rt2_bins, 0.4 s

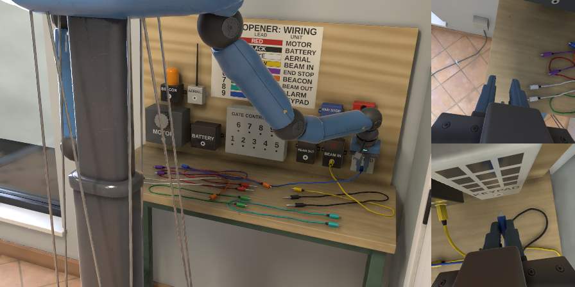R 574 -591 101, 41 1 -91, 0 -100 -1, 13. L 367 312 185, 39 0 -92, 0 -100 0, 26. Base. Camera -986 -597 699, 89 32 -34, 35 -94 3

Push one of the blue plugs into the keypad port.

0 139 128 121 128 128 127 255 128 128 128 128 128 128 185 128 128 128
